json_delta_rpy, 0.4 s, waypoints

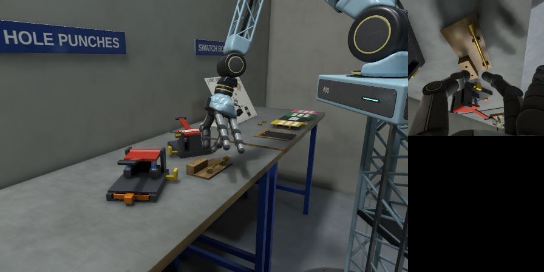R 505 -173 95, 28 22 -93, -48 87 7, 25, tips 0 -25 176, 30 125 157, 0 23 178, -30 125 157. Base. Camera 589 745 378, -6 -96 -26, -100 7 -1

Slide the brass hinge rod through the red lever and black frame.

{"arm": {"position": {"x": -47.1, "y": -43.9, "z": -3.7}, "rotation": {"roll": 1.0, "pitch": 0.3, "yaw": 17.5}, "grip": 0.17, "thumb": {"thumb_x": 0.0, "thumb_y": -0.1, "thumb_z": 0.0}, "index": {"index_x": 0.0, "index_y": 0.2, "index_z": -0.2}, "middle": {"middle_x": 0.0, "middle_y": 0.6, "middle_z": 0.2}, "ring": {"ring_x": 0.0, "ring_y": 0.3, "ring_z": -0.3}}}
